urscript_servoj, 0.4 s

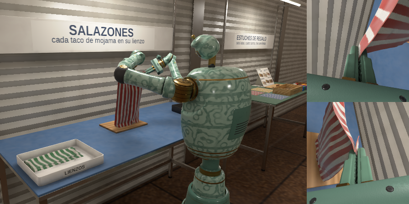R joints 73 -21 24 76 152 127 34, 647 -54 405, 49 72 -49, 70 0 71, 2. L joints 106 35 -83 95 82 -92 0, 637 171 409, 80 2 -61, -61 -2 -80, 2. Torso joints 404. Base. Camera -756 1182 643, 71 -67 -24, -68 -73 2
servoj([1.2731, -0.3727, 0.4110, 1.3232, 2.6574, 2.2224, 0.5944]) # right
rq_move(250) # right
servoj([1.8572, 0.6149, -1.4488, 1.6498, 1.4368, -1.6093, -0.0001]) # left
rq_move(250) # left
set_torso([0.404])
set_base([0.000, 0.000, 0.0000])

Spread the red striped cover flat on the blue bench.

servoj([1.1073, -0.3475, 0.2542, 1.5982, 2.6140, 2.4466, 0.5986]) # right
rq_move(254) # right
servoj([1.8786, 0.6887, -1.4725, 1.8514, 1.5378, -1.7179, 0.1532]) # left
rq_move(255) # left
set_torso([0.403])
set_base([0.000, 0.000, 0.0001])
